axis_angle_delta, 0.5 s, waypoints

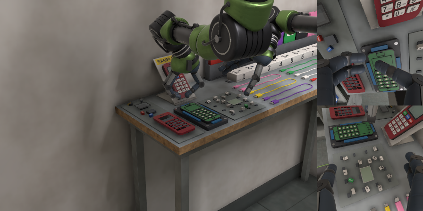R 413 -76 82, 31 65 -69, 95 -27 18, 126, tips 0 -75 146, 12 74 147, -12 74 147. L 479 97 47, 1 10 -99, -38 -92 -10, 15, tips 0 17 130, 12 -16 131, -12 -15 131. Base. Camera -349 811 534, 72 -54 -42, -61 -79 -3

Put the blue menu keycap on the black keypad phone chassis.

right position: 0.1 0.1 0.0; index: 0.0 0.0 0.0; middle: 0.0 0.0 0.0
left position: 2.5 3.1 1.0; rotation: 0.22 -0.28 -0.94 55.2; gripper: 1.6; thumb: 0.0 0.0 0.0; index: 0.0 0.0 0.0; middle: 0.0 0.0 0.0
base: 0.1 -0.1 0.0
